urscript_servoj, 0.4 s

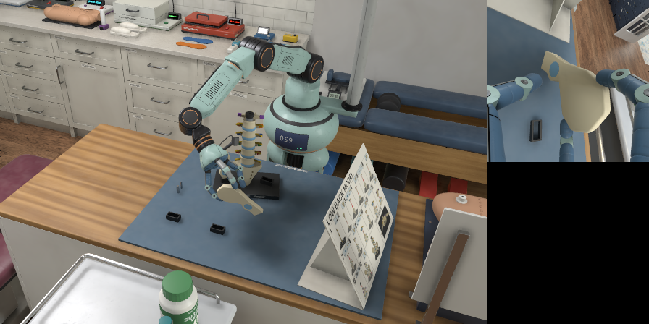R joints 18 57 58 63 68 -29, 724 -19 189, 38 73 -56, 92 -38 13, 75, tips 0 -42 145, 41 21 145, -42 22 145. Torso joints 321. Base. Camera 1752 383 1054, -77 -28 -57, -36 93 3
servoj([0.3120, 0.9879, 1.0119, 1.1081, 1.1813, -0.5027])
rq_move(121)
set_thumb([0.000, -0.042, 0.145])
set_index([0.041, 0.021, 0.145])
set_middle([-0.042, 0.022, 0.145])
set_torso([0.321])
set_base([0.000, 0.000, 0.0000])

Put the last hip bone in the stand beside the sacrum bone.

servoj([0.2786, 0.9985, 0.9614, 1.0325, 1.2574, -0.6173])
rq_move(147)
set_index([0.004, 0.015, 0.134])
set_middle([-0.003, 0.015, 0.133])
set_base([0.000, 0.000, -0.0001])
